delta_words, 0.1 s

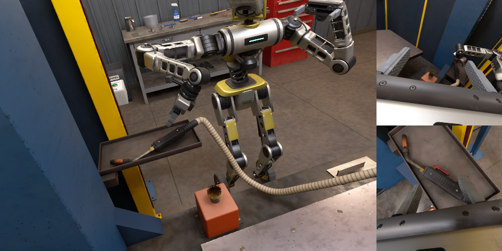R -135 469 779, -63 77 8, 13 0 99, 73. L 425 194 916, -71 7 -70, -70 -12 70, 110. Camera 917, -8 55 83, 99 14 0

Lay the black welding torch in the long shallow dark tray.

R left 1 up 15 near 11 cw 5 tipleft 1 L right 0
